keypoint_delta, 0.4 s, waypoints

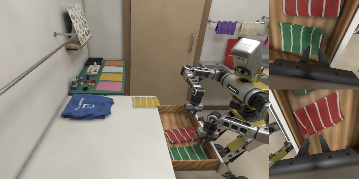R 399 746 971, -11 99 0, -99 -11 -3, 35. L 413 780 747, -14 99 0, 99 14 3, 28. Base. Camera 1526, 1 48 88, 100 -2 0

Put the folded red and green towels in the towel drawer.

R500520500512499499512504499 L500471502497500499488496500 B500500500
